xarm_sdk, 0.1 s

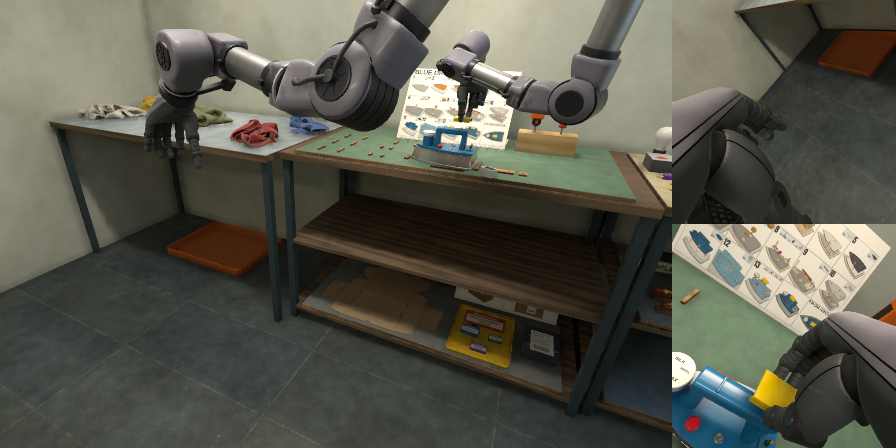R 438 -392 943, 3 0 -100, 28 -96 1, 25, tips 15 28 124, 22 68 125, 5 68 124, -12 43 56, -28 40 51. L 592 425 930, 0 0 -100, -100 0 0, 96, tips 15 12 123, 26 -105 124, 5 -106 125, -16 -106 122, -40 -102 103. Base. Camera -173 708 1141, 66 -61 -43, -68 -74 1
right.set_servo_cartesian([438.3, -391.7, 943.2, 179.6, -1.6, 16.5])
right.set_gripper_position(222)
right.move_thumb(15.1, 28.4, 123.6)
right.move_index(22.4, 68.5, 124.9)
right.move_middle(5.0, 68.4, 124.4)
right.move_ring(-11.8, 43.2, 55.6)
right.move_little(-27.8, 40.3, 51.0)
left.set_servo_cartesian([592.4, 424.7, 930.4, -180.0, 0.0, -90.0])
left.set_gripper_position(850)
left.move_thumb(15.0, 12.0, 123.1)
left.move_index(25.9, -105.4, 124.4)
left.move_middle(5.0, -106.2, 125.3)
left.move_ring(-16.1, -106.3, 121.7)
left.move_little(-39.7, -102.0, 103.2)
base.move(0.0, 0.0, 0.0)

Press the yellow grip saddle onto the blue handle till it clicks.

right.set_servo_cartesian([441.6, -386.4, 942.1, 179.7, -2.2, 17.2])
right.set_gripper_position(92)
right.move_thumb(22.6, 75.6, 96.2)
right.move_index(20.4, 41.0, 113.9)
right.move_middle(5.0, 43.0, 112.4)
right.move_ring(-11.7, 43.3, 55.6)
right.move_little(-27.6, 40.4, 51.0)
left.set_servo_cartesian([592.5, 424.8, 930.5, -180.0, 0.0, -90.0])
